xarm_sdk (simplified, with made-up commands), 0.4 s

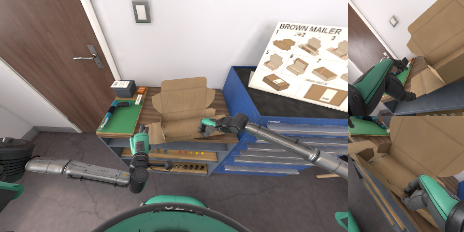R 445 -123 818, -11 18 -98, 90 43 -2, 0, tips 15 39 123, 20 52 125, 4 50 124, -12 47 121, -28 50 109. L 388 153 854, 60 14 -79, -76 -19 -62, 74, tips 15 -3 125, 24 -90 126, 6 -95 125, -10 -40 66, -21 -39 60. Base. Head 3 45. Camera 110 5 1350, 65 4 -76, 5 -100 0
right.set_servo_cartesian([445.5, -122.6, 818.3, -178.7, -11.9, 115.2])
right.set_gripper_position(0)
right.move_thumb(15.4, 39.0, 123.3)
right.move_index(20.2, 52.0, 125.0)
right.move_middle(4.4, 50.2, 123.9)
right.move_ring(-12.0, 46.9, 121.0)
right.move_little(-27.8, 50.1, 109.3)
left.set_servo_cartesian([387.9, 153.3, 853.8, -141.8, -0.5, -76.5])
left.set_gripper_position(659)
left.move_thumb(15.0, -3.1, 124.8)
left.move_index(23.9, -90.3, 125.7)
left.move_middle(5.9, -94.6, 125.5)
left.move_ring(-9.6, -39.8, 66.2)
left.move_little(-21.4, -39.2, 59.8)
base.move(0.0, 0.0, 0.0)
head.move(3.1, 45.3)

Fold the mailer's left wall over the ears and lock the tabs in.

right.set_servo_cartesian([444.2, -123.5, 810.2, -178.0, -11.9, 115.1])
right.move_thumb(15.8, 70.5, 107.2)
right.move_index(19.2, 25.2, 109.3)
right.move_middle(4.4, 46.7, 122.5)
right.move_ring(-11.6, 44.9, 120.0)
right.move_little(-27.6, 50.9, 109.3)
left.set_servo_cartesian([373.8, 151.8, 806.9, -128.6, 0.2, -71.5])
left.set_gripper_position(379)
left.move_thumb(15.0, -18.0, 124.6)
left.move_index(23.8, -74.6, 125.4)
left.move_middle(5.8, -75.1, 125.5)
left.move_ring(-9.7, -39.8, 66.1)
left.move_little(-21.2, -39.1, 59.7)
